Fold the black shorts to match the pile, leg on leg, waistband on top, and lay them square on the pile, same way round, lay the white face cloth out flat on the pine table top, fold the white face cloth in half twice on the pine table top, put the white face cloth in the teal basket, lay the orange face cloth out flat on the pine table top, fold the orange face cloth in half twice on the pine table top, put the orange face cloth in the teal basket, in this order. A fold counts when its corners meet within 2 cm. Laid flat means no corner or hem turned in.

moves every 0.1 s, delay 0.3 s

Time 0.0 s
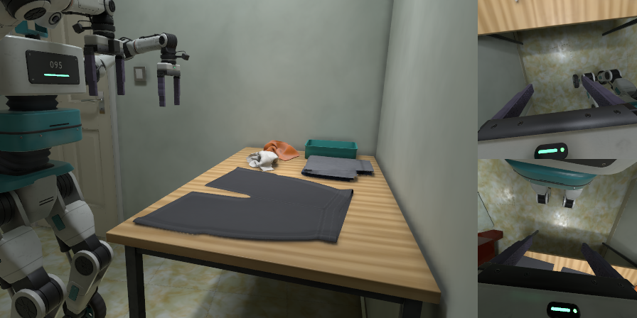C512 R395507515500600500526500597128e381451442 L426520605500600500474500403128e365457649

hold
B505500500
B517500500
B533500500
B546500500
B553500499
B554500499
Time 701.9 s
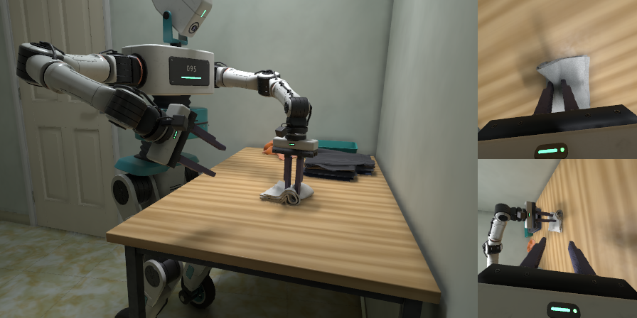C512 R488544443560551562465586463058e388488440 L544580487500600500415500552021e530495559

L500504501501500500491
L499504501501500500491
L499504501500500501491
hold
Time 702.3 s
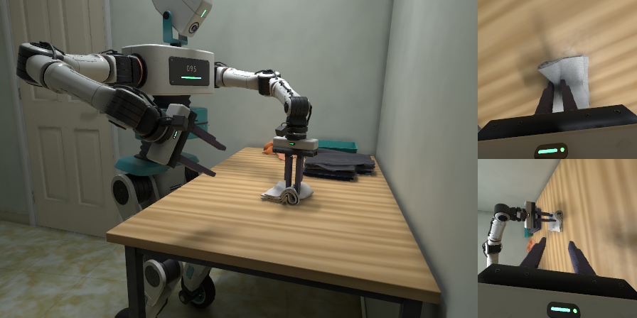C512 R488544443560551562465586463058e388488440 L544580487500600499415501552018e530495559

hold
L499505501501500500500
L499504501
hold
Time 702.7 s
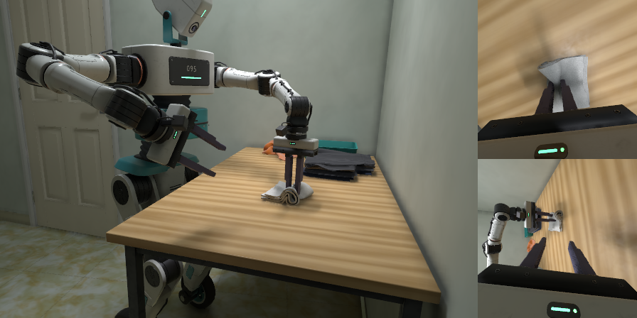C512 R488544443560551562465586463058e388488440 L544580487500600499415500552018e530495559

hold
hold
L500500500500500500500
hold
hold
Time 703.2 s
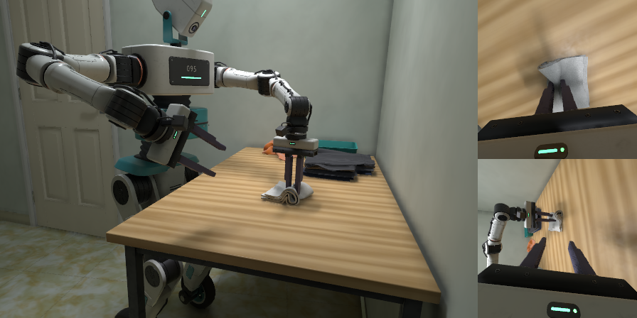C512 R488544443560551562465586463058e388488440 L544580487500600500415500552018e530495559

L500502500
hold
L500500500
hold
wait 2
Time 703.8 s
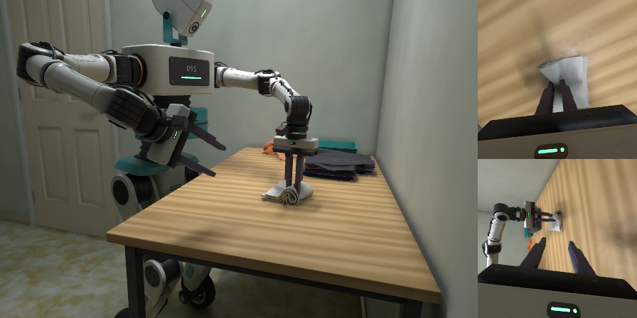C512 R488544443560551562465586463058e388488440 L545579487500600500415500552017e530494559

L500501500500500500510
L500504500500500500508
L499506501
L499506501
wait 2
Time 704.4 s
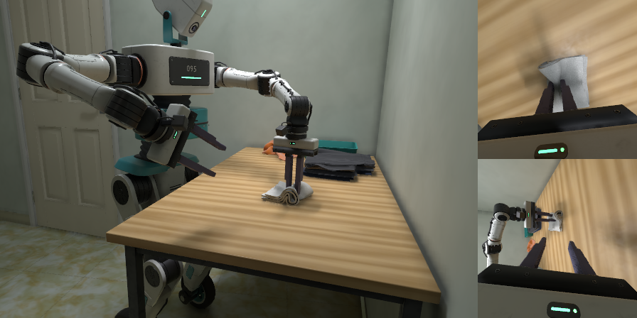C512 R488544443560551562465586463058e388488440 L545579487500600500415500552017e530495559

L500503500500500500506
hold
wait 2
L500503500500500500507
hold
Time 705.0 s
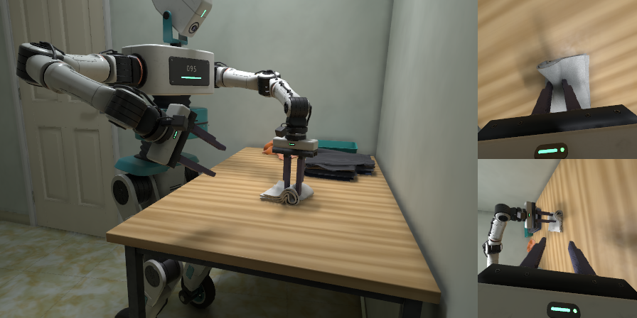C512 R488544443560551562465586463058e388488440 L544580487500600500415500552026e530495559

L500502500500500500507
hold
L499502500500500500508
hold
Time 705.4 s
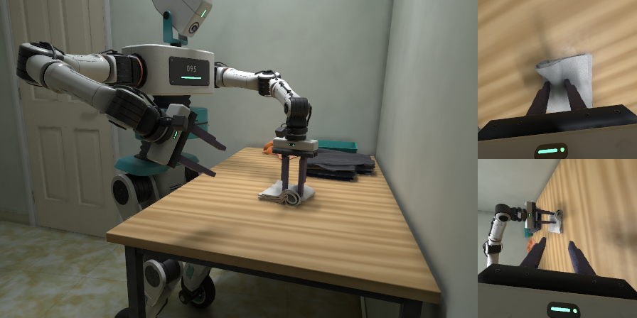C512 R488544443560551562465586463058e388488440 L544580487500600500415500552039e530495559

L500502500500500500507
hold
L499503500500500500507
hold
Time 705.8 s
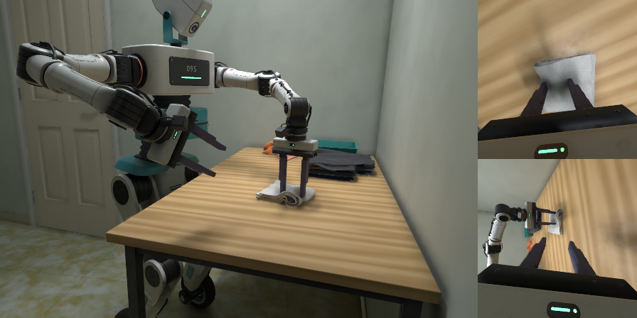C512 R488544443560551562465586463058e388488440 L544580487500600500415501552054e530495559

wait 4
L499502500
L499497500
L499492500
L500488500
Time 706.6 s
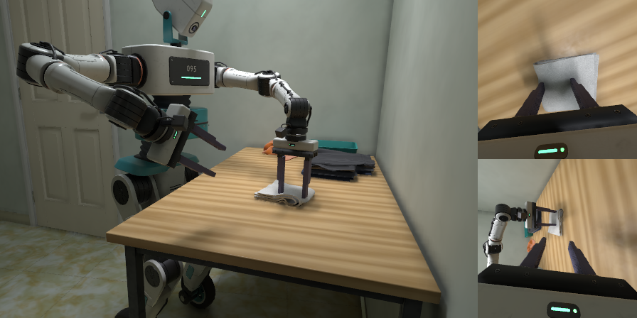C512 R488544443560551562465586463058e388488440 L544581487500600500415500552067e530495559

L500487500500500500522
L496489503
L491494505
L493497504
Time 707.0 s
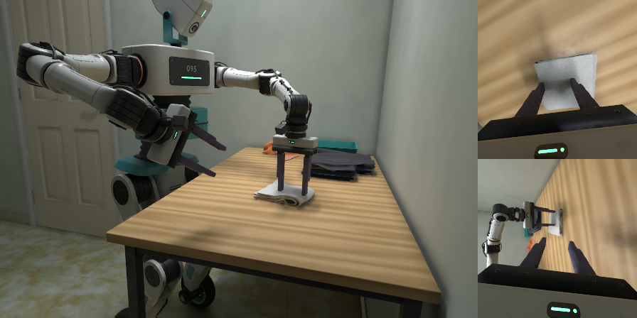C512 R488544443560551562465586463058e388488440 L544578487500600500415500552068e531494560

L497499502
hold
hold
hold
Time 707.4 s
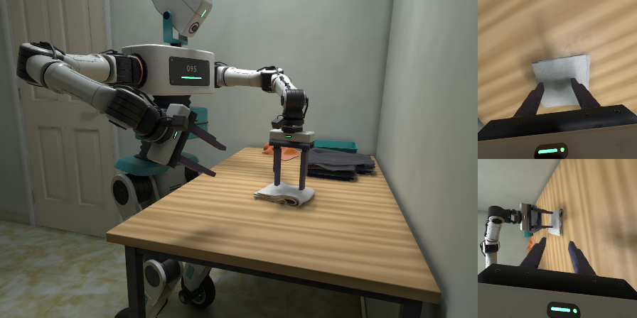C512 R488544443560551562465586463058e388488440 L542574489501600500415501552082e533491562

hold
L500502500
L500505500
L500507500
L500509500
L500510500
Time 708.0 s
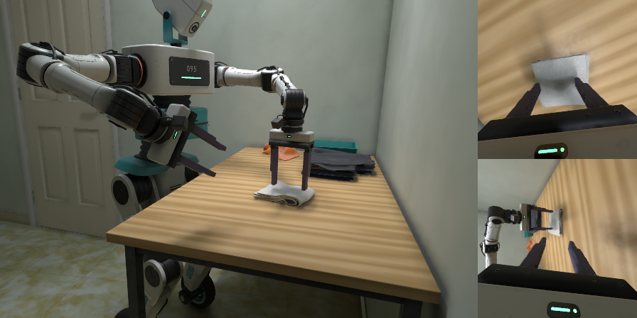C512 R488544443560551562465586463058e388488440 L542575489500600500415500552090e533491562

L500510500
L501508500
L501506500
hold
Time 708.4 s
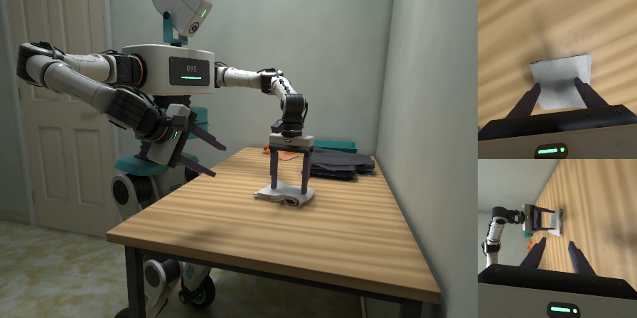C512 R488544443560551562465586463058e388488440 L541578489500600500415500552090e533493562

hold
hold
L500503500500500500500
hold
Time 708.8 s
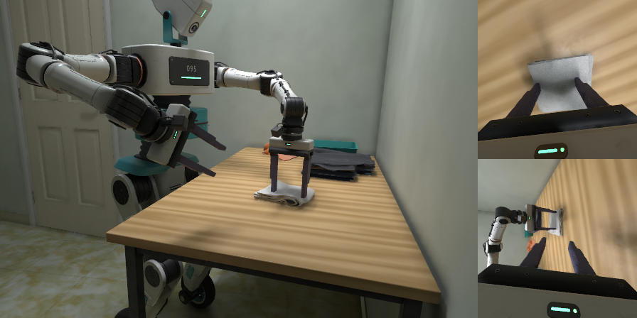C512 R488544443560551562465586463058e388488440 L542580489500600500415500552090e532495561

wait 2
L501503500500500500492
hold
L500503500500500499491
hold
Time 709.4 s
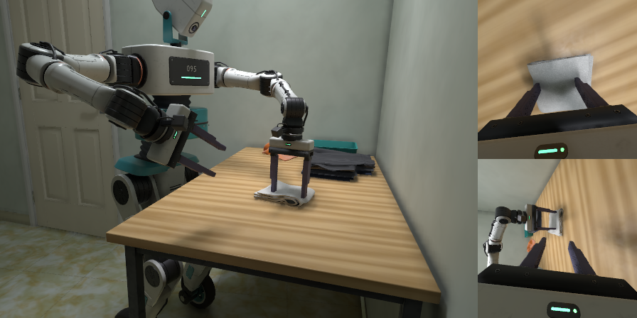C512 R488544443560551562465586463058e388488440 L541581489500600500415500552090e532495561

hold
hold
L501503500500500500493
hold
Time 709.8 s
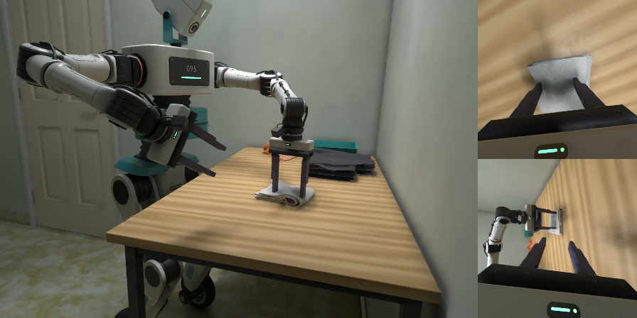C512 R488544443560551562465586463058e388488440 L541581489500600500415500552081e532495561

hold
hold
L500502500500500499492
hold
L501503500
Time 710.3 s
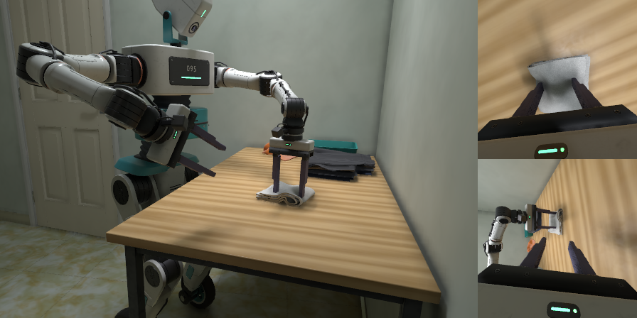C512 R488544443560551562465586463058e388488440 L541581489499600500415499552075e532495561

hold
L500503500500500500492
hold
hold
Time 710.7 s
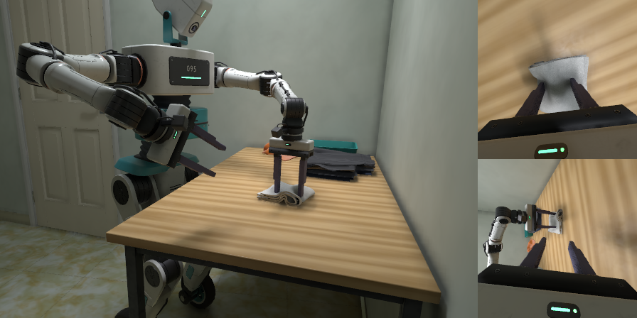C512 R488544443560551562465586463058e388488440 L541581489500600500415500552067e532495561

hold
L501502500499501500492
hold
L501503500500500499500
hold
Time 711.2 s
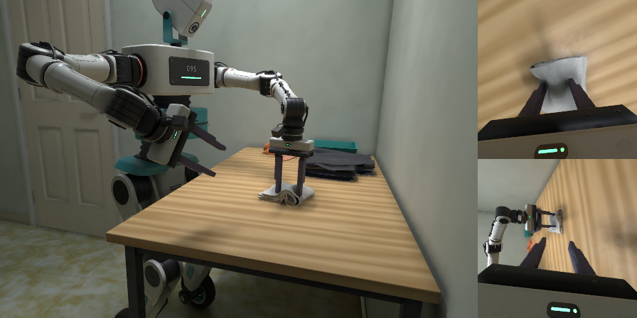C512 R488544443560551562465586463058e388488440 L541581489500600500415499552059e532495561

L500503500500500500492
L501503500500500500500
L501503500
hold
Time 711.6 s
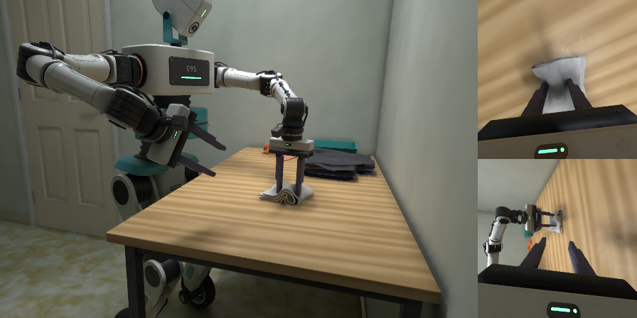C512 R488544443560551562465586463058e388488440 L541581489500600500415500553052e532495561

L500503500500500499492
hold
hold
hold
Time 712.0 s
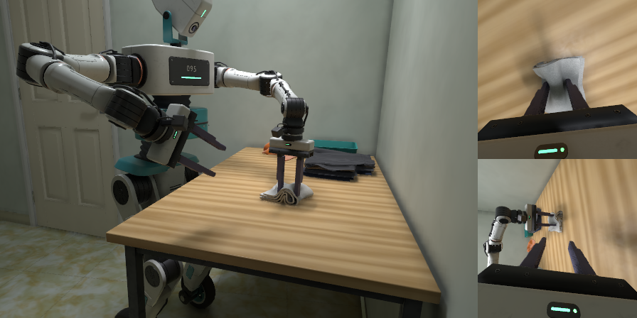C512 R488544443560551562465586463058e388488440 L542581489499600500415499553045e532495561

L501502500500500500490
L501503500500500500490
L500503500
hold
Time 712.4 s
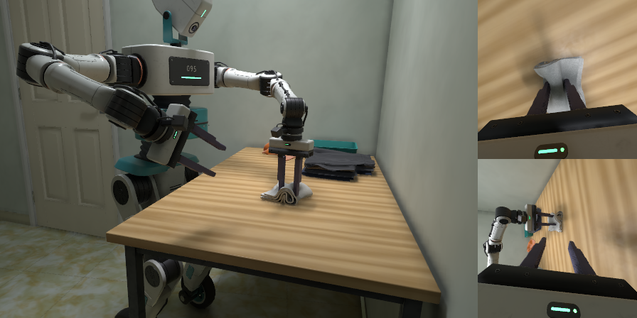C512 R488544443560551562465586463058e388488440 L541581489500600500415500553030e532495561

L500503500500500500492
hold
L500503500
hold
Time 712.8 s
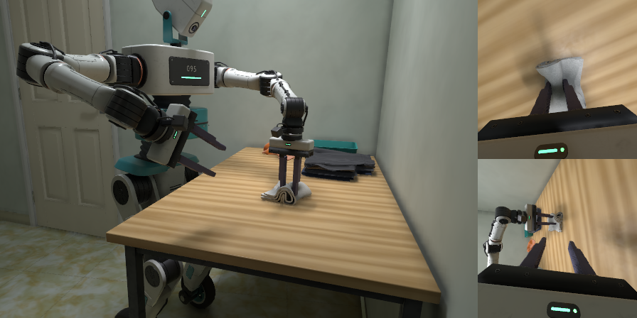C512 R488544443560551562465586463058e388488440 L542580489500600500415500553026e532495561

L500503500500500500490
hold
hold
hold
L500503500500500500490
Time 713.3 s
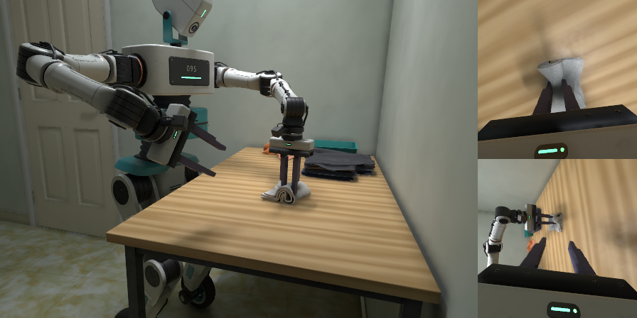C512 R488544443560551562465586463058e388488440 L542580489500600500415500552022e532495561

hold
L499504500500500500490
L499503500500500500490
L500503501500500500490
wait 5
L499502500
L499499500
L500496500
L500494500
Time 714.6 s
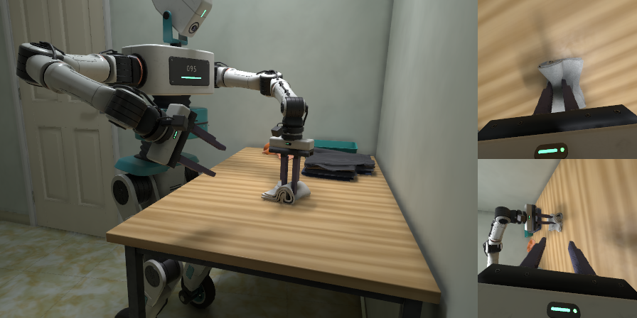C512 R488544443560551562465586463058e388488440 L542580489500600500415500552022e532495561

L500490500
L500487500
L500485500
L500485500
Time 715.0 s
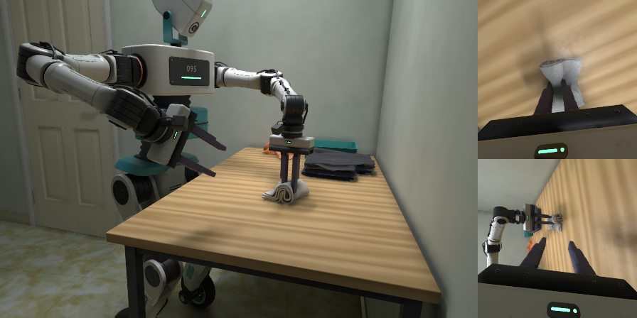C512 R488544443560551562465586463058e388488440 L542578489500600500415500552020e532494562

L500484500
L500484500
L499485500
L500485501
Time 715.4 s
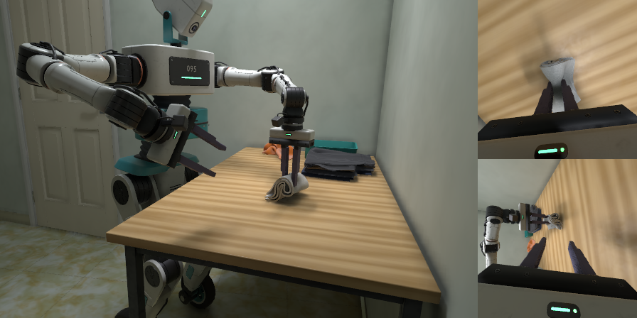C512 R488544443560551562465586463058e388488440 L542572489500600500415500552020e533491562

L501485502500499501500
L501485502
L501485503501498500500e501489503
L501485504e501488502
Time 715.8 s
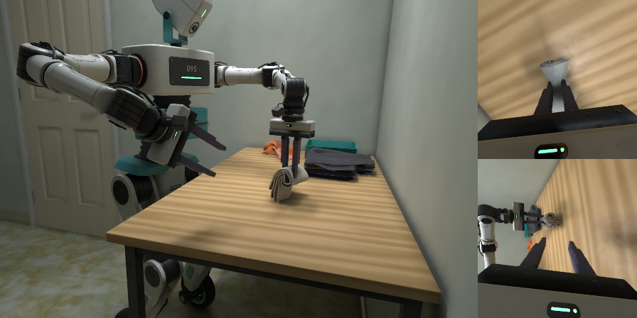C512 R488544443560551562465586463058e388488440 L542565489500600500415500552020e534487563

L501486504500499500500
L502486505500499501500
L502485505500498501500
L501487505
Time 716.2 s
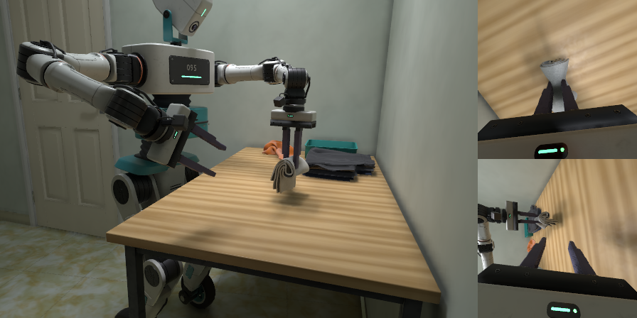C512 R488544443560551562465586463058e388488440 L542559490500600500414500550020e535483564

L502489504501499500500
L502491504501499500500
L501494503
L501496502500499500500
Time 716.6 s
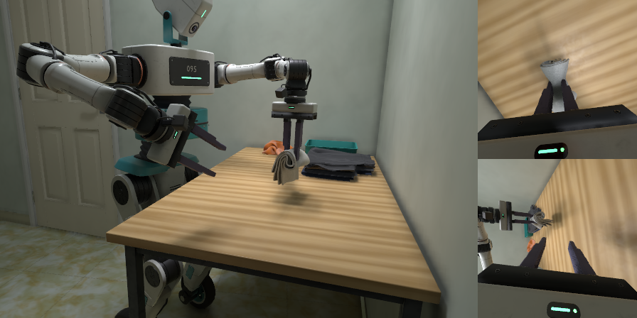C512 R488544443560551562465586463058e387488440 L543553492500600500413500549020e537480567

hold
L500499500
hold
hold
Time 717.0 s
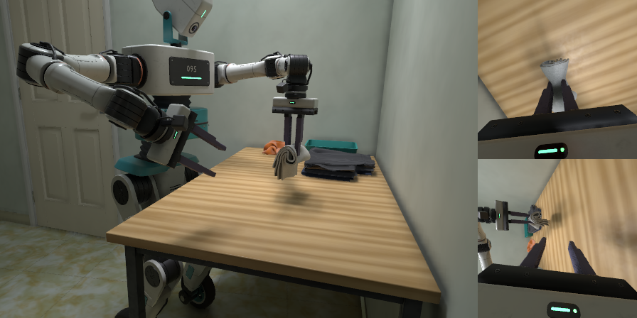C512 R488544443560551562465586463058e387488440 L544550494500600500412500548020e537479568

hold
hold
hold
hold
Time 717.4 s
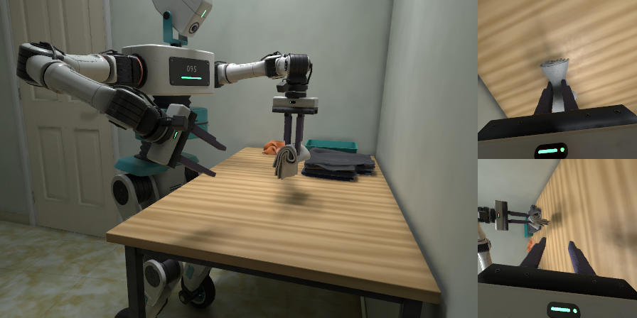C512 R488544443560551562465586463058e388488440 L544550494500600500412500548020e537478568

hold
hold
hold
hold
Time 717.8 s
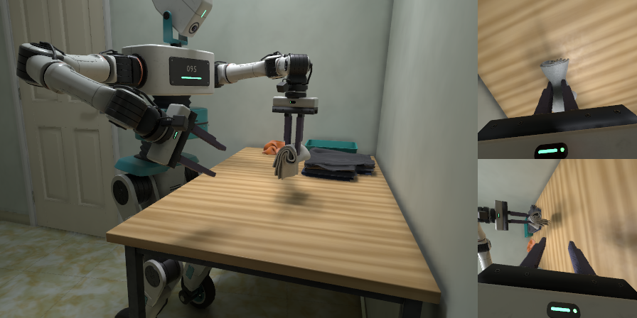C512 R488544443560551562465586463058e388488440 L544550494500600500412500548020e537478568

L500499502
L501498504
L502496506
L503496509
L504494511500499500500
L504493513
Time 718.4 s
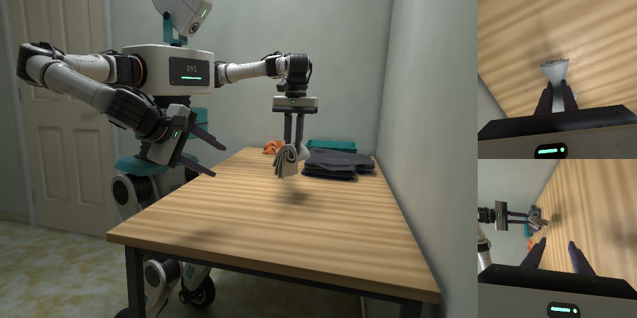C512 R488544443560551562465586463058e388488440 L544549495500600500412500548020e538478569

L505492517500499501500
L505491519e508490518
L506489521501498501500e507488520
L507488523e508493523
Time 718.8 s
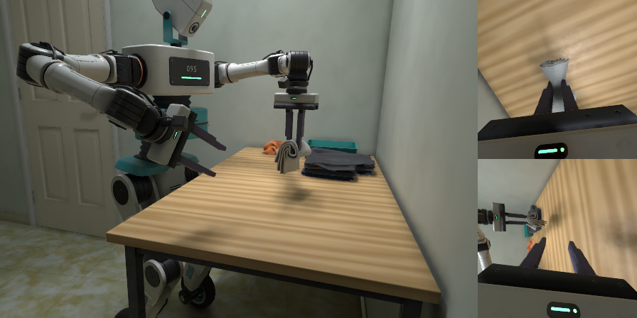C512 R488544443560551562465586463058e388488440 L546546500500600500412500548020e541477574

L508489525e508494525
L509490526500498500500e508495526
L508491526e507496526
L508492527
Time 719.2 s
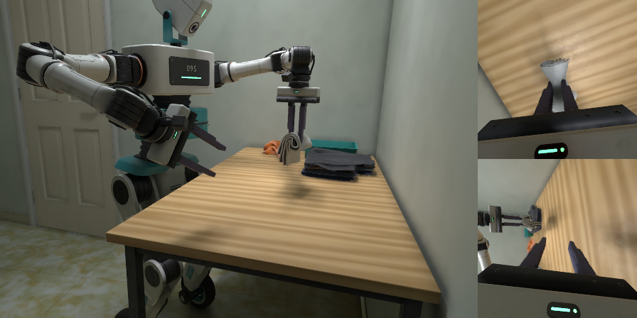C512 R488544443560551562465586463058e388488440 L549542509500600500411500546020e545473583

L509494527501498501500
L510495527
L509497527
L509498527501499500500
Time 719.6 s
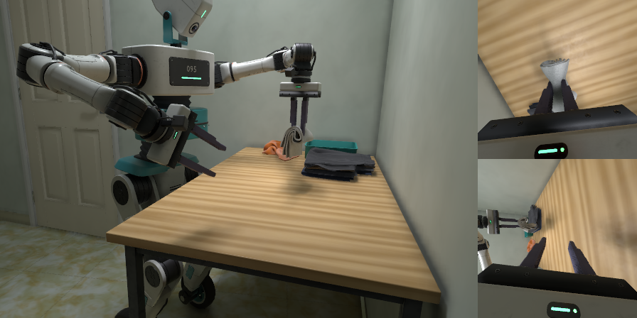C512 R488544443560551562465586463058e387488440 L553538521500600499410500544020e548471595

L510499528
L510499528500498500500e501499526
L510499527e500499525
L509499527e499500525
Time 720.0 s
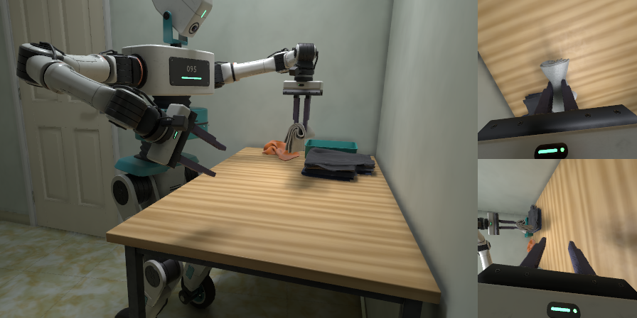C512 R488544443560551562465586463058e387488440 L557537533500600500410500543020e550471606

L510500528501499500500e498501524
L510499528
L510499527501499501500
L510499527500498501500
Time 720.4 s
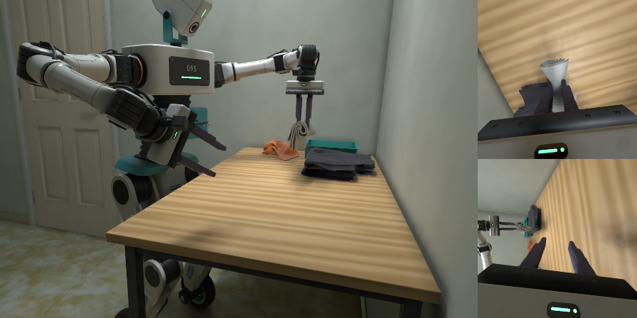C512 R488544443560551562465586463058e388488440 L561536545500600499409500542020e550471618

L510500527
L510500527501499500500
L511499527501499500500
L511499527
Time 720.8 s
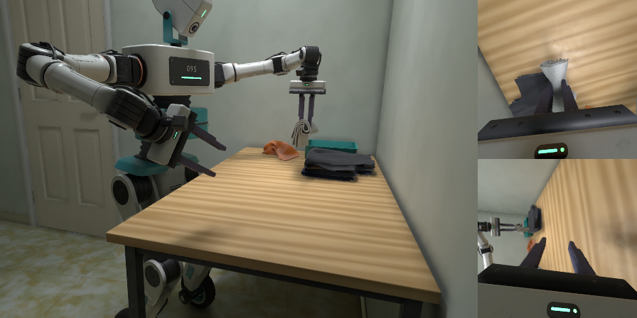C512 R488544443560551562465586463058e388488440 L566536557499600500408500540020e549473628

L510500527500498500500
L510500527e492501520
L511500527501499500500
L511499527501498500500
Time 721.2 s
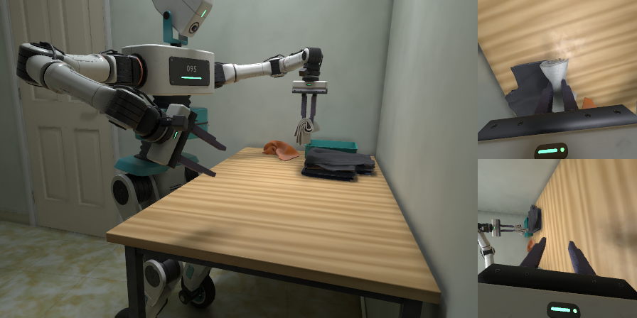C512 R488544443560551562465586463058e388488440 L571536568500600500408500540020e547475638

L510500527
L511500527
L511500527500499500500
L511500527
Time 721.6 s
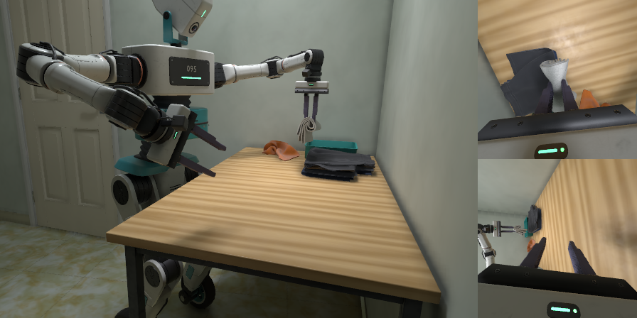C512 R488544443560551562465586463058e388488440 L576536580500600500407500538020e543476646

L511500527501498500500
L511500527
L511500527500498500500
L511500527500498500500
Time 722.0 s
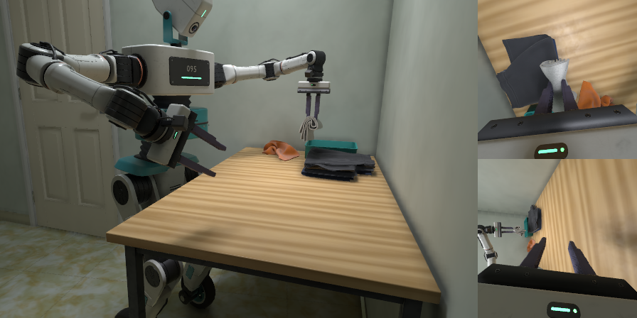C512 R488544443560551562465586463058e388488440 L580536592500600500407500537020e540478653

L511501527
L511501526
L511501526500498500500
L511500526
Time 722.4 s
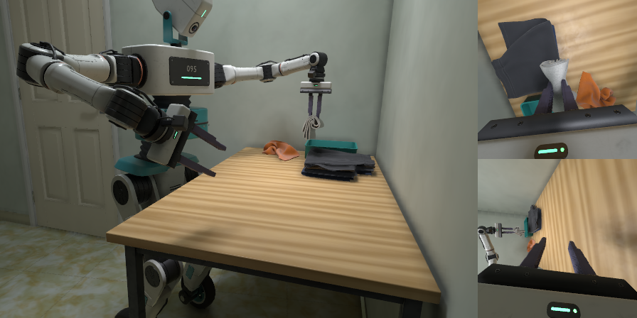C512 R488544443560551562465586463058e388488440 L585536604500600500406500535020e536480659

L512501527501498500500
L512502527
L511502527
L511502527500498499500
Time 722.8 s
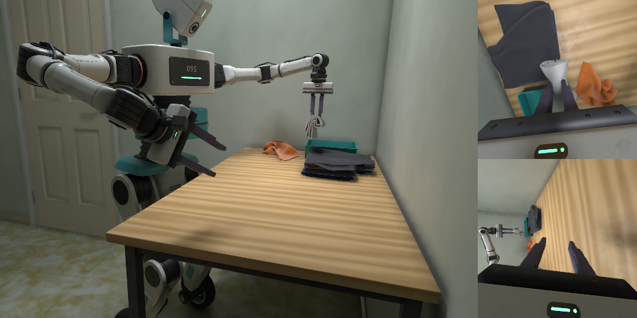C512 R488544443560551562465586463058e388488440 L591536615500600500406500534020e534482662

L511502527
L511502526500498500500
L511502526
L511503526501499500500
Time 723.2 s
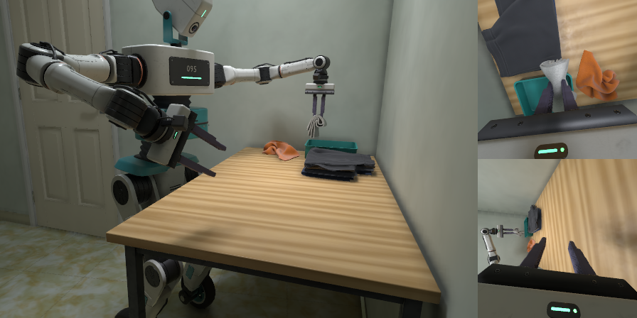C512 R488544443560551562465586463058e388488440 L596537627500600500405500532020e532483664

L511506526
L510510525
L509513524e500499499
L508516521e500498499
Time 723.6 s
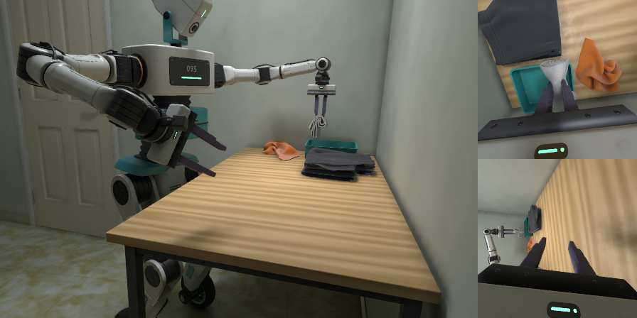C512 R488544443560551562465586463058e388488440 L601539639500600500405500531020e531483665

L506520514
L504524508
L502525504
L500523502500499500500
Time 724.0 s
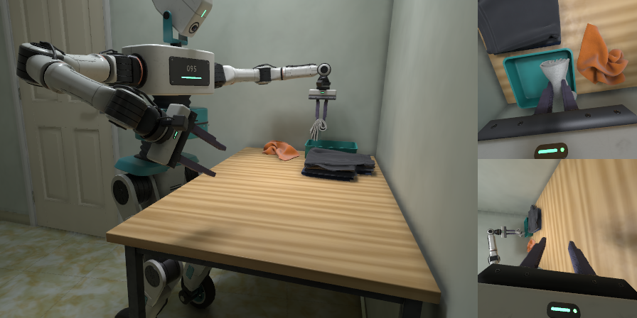C512 R488544443560551562465586463058e388488440 L604545648500600500405500531020e532483665

L500519500
L500516500
L500513500
L500511500
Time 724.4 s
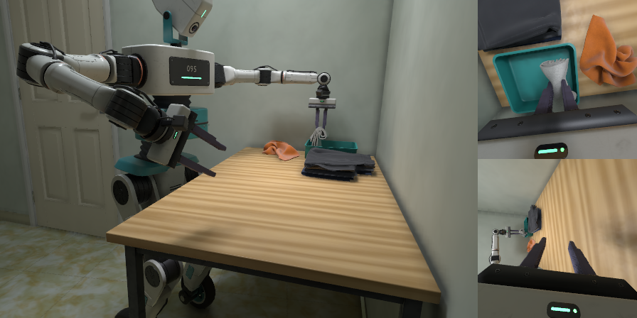C512 R488544443560551562465586463058e388488440 L605556650500600500405500530020e532485665

L500508500
L500505500
L500502500
hold
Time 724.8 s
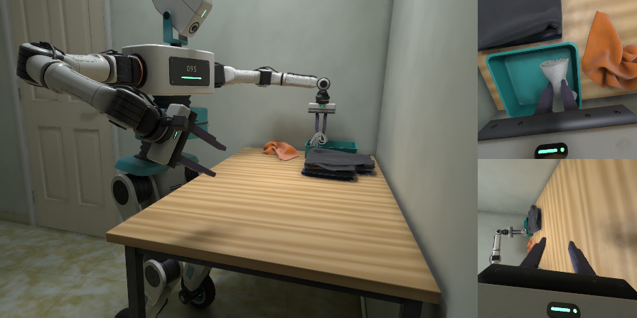C512 R488544443560551562465586463058e388488440 L605561650500600500405500530020e532486664

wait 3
L500502500
L501504500
L502506501
L502507501
